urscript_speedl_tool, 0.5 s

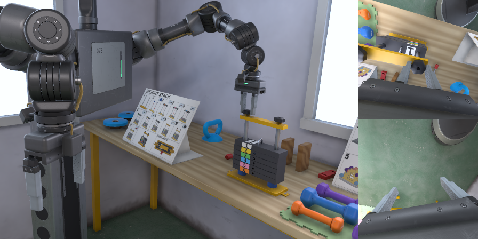R -219 294 579, 0 100 0, 34 0 94, 110. L 273 274 1236, 0 100 0, -66 0 75, 35. Base. Camera 1308, 1 25 97, 100 -3 0

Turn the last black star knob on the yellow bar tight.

speedl(in_tool([0.000, 0.000, 0.000, 0.00, 0.00, 0.00]), a=5) # right
rq_move(0) # right
speedl(in_tool([0.000, 0.000, 0.000, 0.00, 0.00, 0.14]), a=5) # left
rq_move(254) # left
set_base([0.000, 0.000, 0.000])
